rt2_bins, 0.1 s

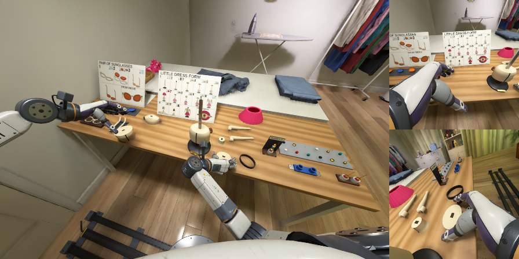R 476 -214 25, 70 -43 -57, -53 -85 0, 94, tips 15 -8 124, 23 101 126, 6 101 125, -10 40 66, -21 39 60. L 574 238 251, -3 -59 -81, -98 18 -10, 96, tips 15 9 124, 21 -102 125, 4 -102 126, -13 -103 122, -27 -98 105. Base. Head -8 46. Camera 130 -11 613, 69 -10 -72, -14 -99 0

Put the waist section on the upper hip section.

0 128 128 128 128 128 128 22 128 132 128 127 125 129 128 124 128 128 128 128 128 128 128 128 128 128 128 128 128 1 128 128 128 128 128 128 128 128 128 128 128 128 128 128 128 128 128 128 128 128
